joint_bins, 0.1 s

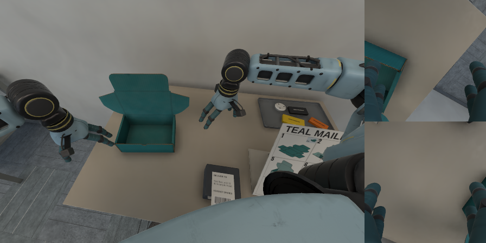R joints 98 73 -103 124 88 -84 -44, 393 -277 161, 0 0 -100, -8 100 0, 112, tips 19 -66 131, 19 66 131, -19 66 131, -19 -66 131. L joints 91 55 -95 115 89 -86 -25, 426 192 170, 0 0 -100, -8 100 0, 112, tips 19 66 131, 19 -66 131, -19 -66 131, -19 66 131. Torso joints 721. Base. Head -20 54. Camera 120 -27 611, 54 -20 -82, -34 -94 0

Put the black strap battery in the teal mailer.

128 128 128 128 128 128 128 255 128 128 128 128 128 128 128 128 128 128 128 128 128 128 128 128 128 128 128 255 128 128 128 128 128 128 128 128 128 128 128 128 128 127 111 136 128 128
